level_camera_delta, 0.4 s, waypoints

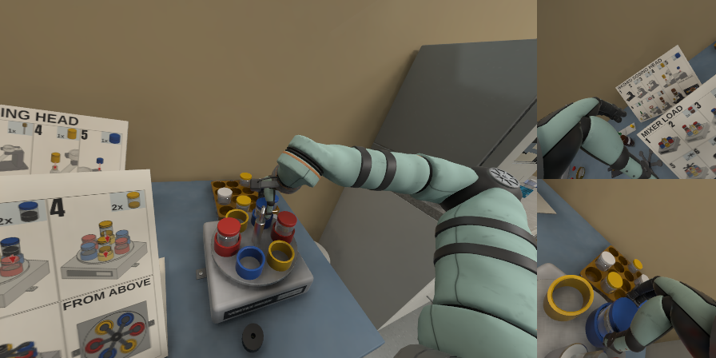R 46 288 367, -1 100 -2, -24 2 97, 42, tips 13 9 105, 18 64 105, 4 63 105. L -391 -37 -16, 0 100 0, 60 0 -80, 81, tips 13 10 103, 18 -89 104, 3 -90 105. Base. Head -38 15. Camera 418, 9 48 87, 98 -19 0

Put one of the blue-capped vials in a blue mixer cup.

R502462506501504500520t500490500i500513500m500514500 L500500500
